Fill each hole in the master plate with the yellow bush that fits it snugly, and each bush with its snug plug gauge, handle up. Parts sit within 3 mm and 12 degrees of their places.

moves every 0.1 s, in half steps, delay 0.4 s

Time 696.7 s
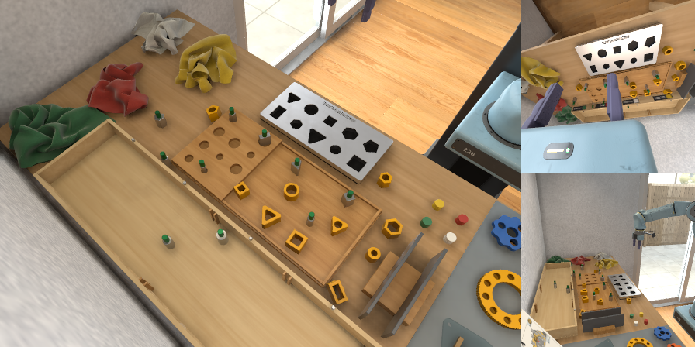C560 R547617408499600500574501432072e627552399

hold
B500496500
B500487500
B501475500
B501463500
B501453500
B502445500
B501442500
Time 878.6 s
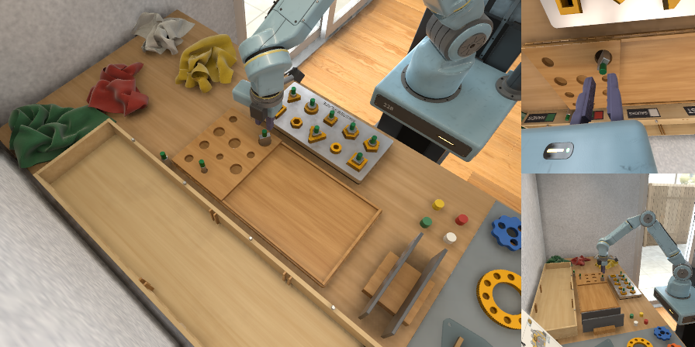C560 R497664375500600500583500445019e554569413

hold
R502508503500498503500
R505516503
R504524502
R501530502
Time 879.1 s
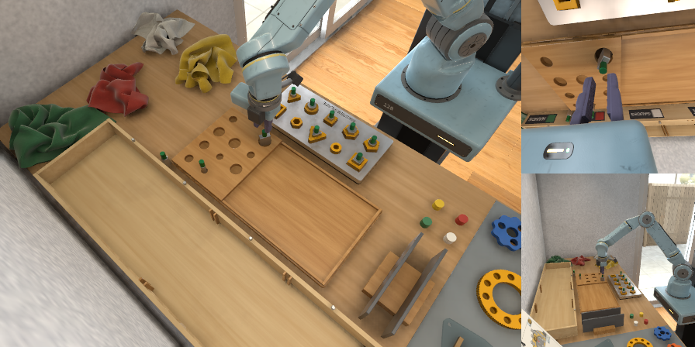C560 R496665375500600500583500444019e553570413

R500524500
R500512500500500500481
R498504501
R497502502
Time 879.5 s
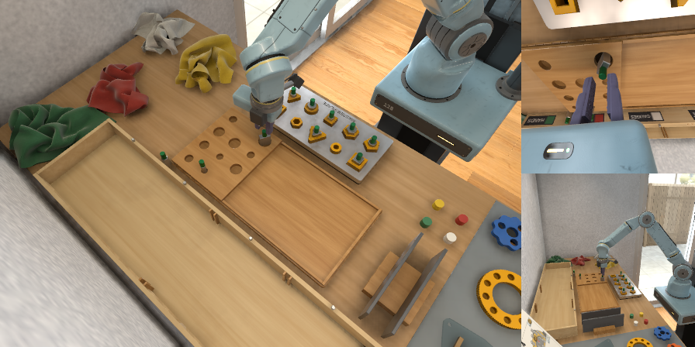C560 R497668375499600500583501445019e552570413

hold
R500500500
R500496500
R500490500
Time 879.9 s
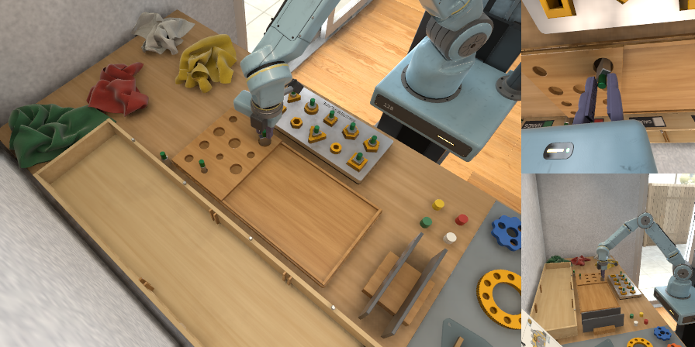C560 R497672375499600500584501445012e551572412

R500480500
R500476500
R500484500
R500494500
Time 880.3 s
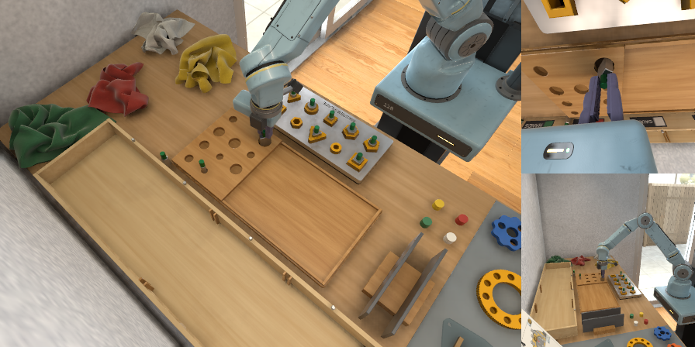C560 R497671375499600500583500445011e551572412

hold
hold
R503490508500494500500
R506482518500484500500
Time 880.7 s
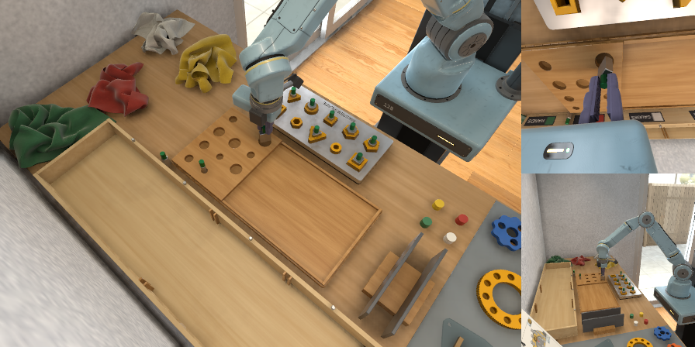C560 R497667376499600500583501445011e553570413

R511480530500476500500
R514484537500470500500
R516488543499466498500
R516492543499466498500
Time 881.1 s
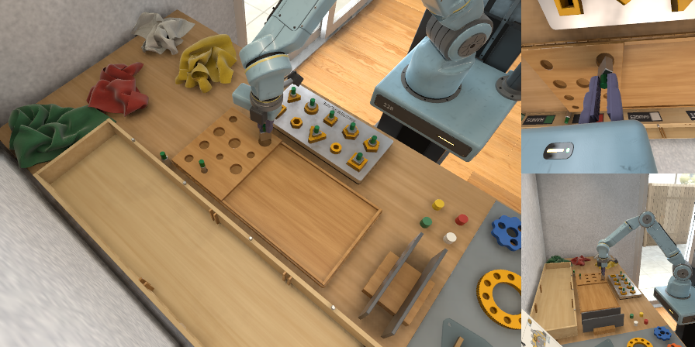C560 R497666377499600500585501448011e553570413

R516494543500466500500
R517494545500466500500
R517496545499466498500
R515498542499468498500
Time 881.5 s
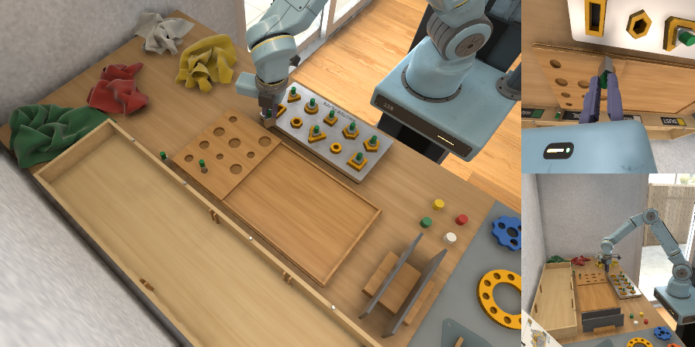C560 R500663385500600499595500469011e556566420

R512504531500478500500
R508510519500490500500
R502508509
hold
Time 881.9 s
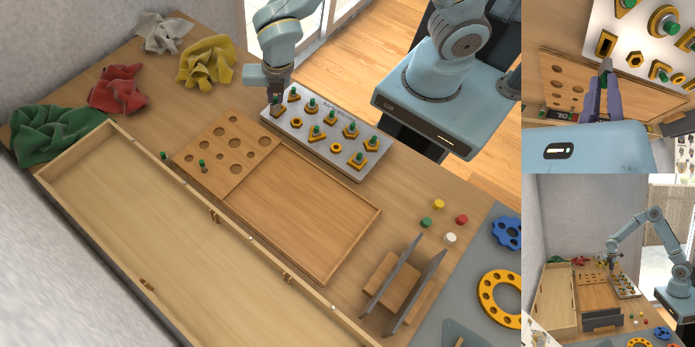C560 R504662395500600499600500495011e559563427

hold
hold
hold
R502504499500500503500
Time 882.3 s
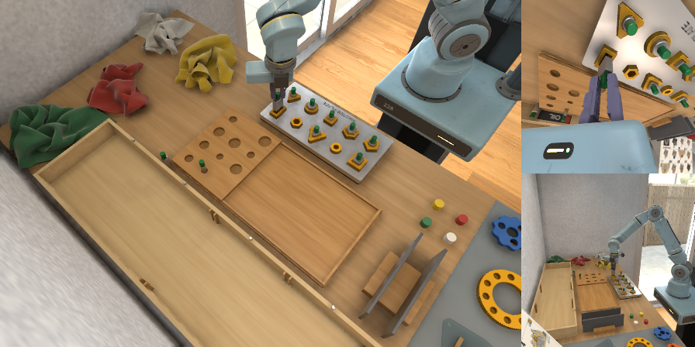C560 R505664399500600499600500502011e560562430

R502506499
R502506499
R500508500
R500510500
R500510500
R500514500
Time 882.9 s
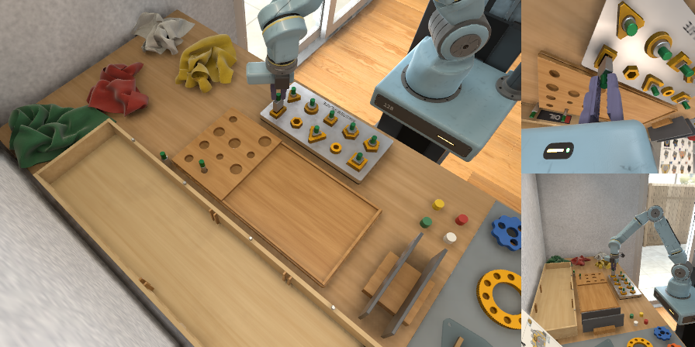C560 R505664398499600499600501502011e560562430

R501520502
R501522502
R500518500
R499514498
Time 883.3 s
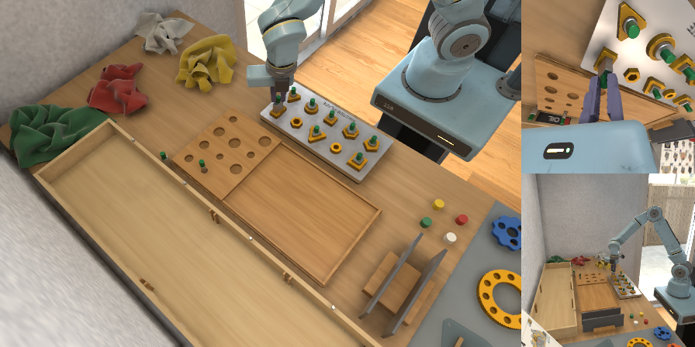C560 R505667398499600499600501502011e559563430

R500508500
hold
R500502500
hold
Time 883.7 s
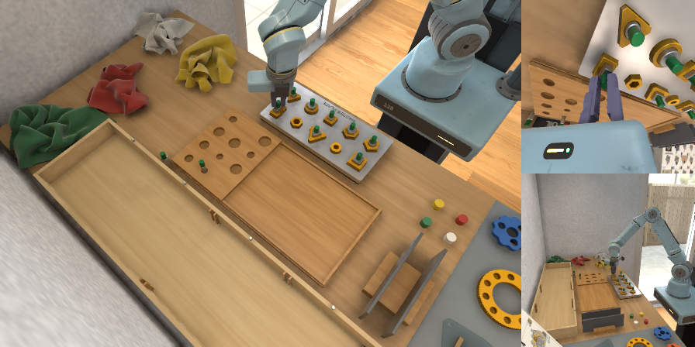C560 R505671398499600499600501502011e557564429

hold
R503502500500500500515
R503502500500500500508
hold
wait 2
